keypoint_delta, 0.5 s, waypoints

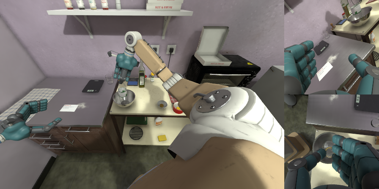R -142 389 592, -37 93 2, -7 -5 100, 16, tips 0 -29 180, 43 13 184, 14 13 184, -14 13 184, -43 12 184. L -543 480 358, 41 26 87, 70 53 -49, 96, tips 0 63 180, 43 -59 183, 14 -59 183, -14 -59 183, -43 -59 183. Camera 641, 0 68 74, 100 0 0

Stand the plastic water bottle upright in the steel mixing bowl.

R503537493505501518507503486t500509497i500496499m500495498r500495498l500496499 L500500500497498502503503498t500499500i500499500m500499500r500500500l500500500
